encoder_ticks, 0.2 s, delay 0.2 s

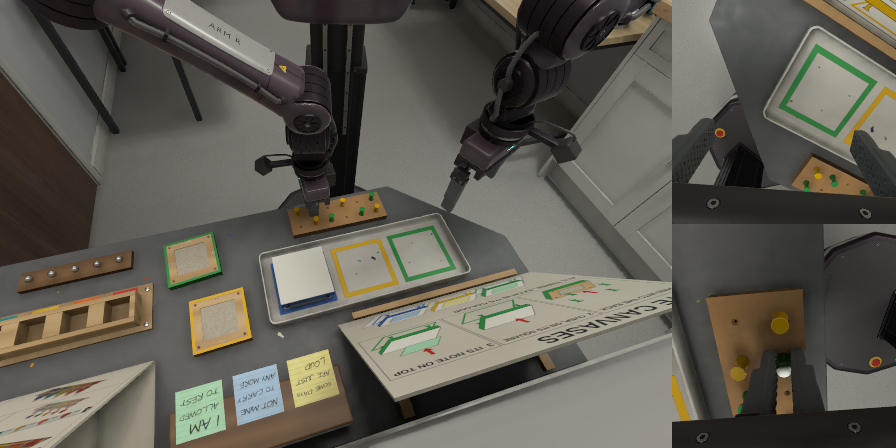R joints 90 14 -129 110 -53 -12 -103, 329 -55 827, 0 0 -100, -97 -25 0, 10. L joints 98 58 -107 122 -79 -2 13, 391 226 971, 0 0 -100, 64 -77 0, 110. Torso joints 795. Base. Camera 772 -25 1415, -56 3 -83, 2 100 2
3070,2204,583,3295,1443,1906,879,10,3157,2703,830,3431,1153,2021,2192,110,795,0,0,2048

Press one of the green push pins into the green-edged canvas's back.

3104,2219,606,3331,1417,1925,900,0,3157,2703,830,3430,1152,2022,2192,110,795,0,0,2048
